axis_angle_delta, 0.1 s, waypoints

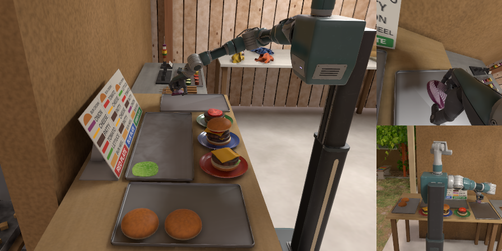R 560 -505 72, -1 -1 -100, 77 -64 0, 36, tips 15 11 111, 15 82 111, 6 43 73, -10 41 65, -21 40 58. Base. Camera 517 1080 639, -1 -90 -43, -100 0 2

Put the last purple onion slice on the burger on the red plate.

position: -2.2 7.8 1.5; rotation: 0.24 0.24 -0.94 2.1; gripper: 3.3; thumb: 0.0 0.1 0.0; index: 0.0 -0.2 0.0; middle: 0.0 0.0 -0.1; ring: 0.0 0.0 0.0; little: 0.0 0.0 0.0
base: 0.0 0.1 0.0
